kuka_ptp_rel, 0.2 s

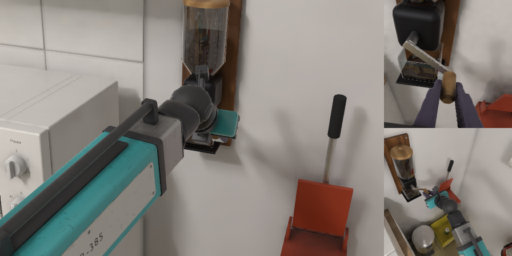R joints 10 100 54 12 -45 -14, 829 -98 1120, 83 0 -56, 0 -100 0, 24. Torso joints 654. Camera -187 -331 1587, 88 25 -40, 29 -95 4

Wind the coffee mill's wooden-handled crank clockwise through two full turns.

PTP_REL {A1 -3.41, A2 -2.47, A3 -8.3, A4 -3.59, A5 2.97, A6 4.30}
GRIP(20.4)
